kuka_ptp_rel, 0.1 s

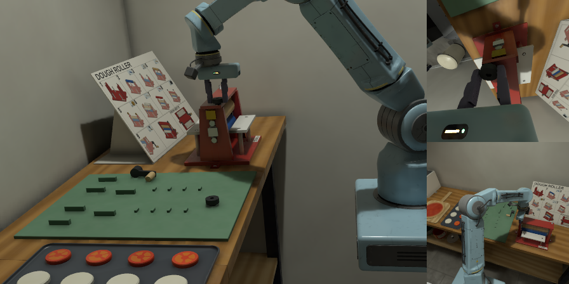R joints -24 30 -55 97 4 79 32, 536 -115 181, 0 -1 -100, 100 -3 0, 29. Torso joints 497. Base. Camera 189 1203 469, 25 -93 -29, -97 -23 -11

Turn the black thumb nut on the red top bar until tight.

PTP_REL {A1 -1.75, A2 1.44, A3 -3.80, A4 0.47, A5 2.13, A6 0.94, A7 9.83}
GRIP(19.9)
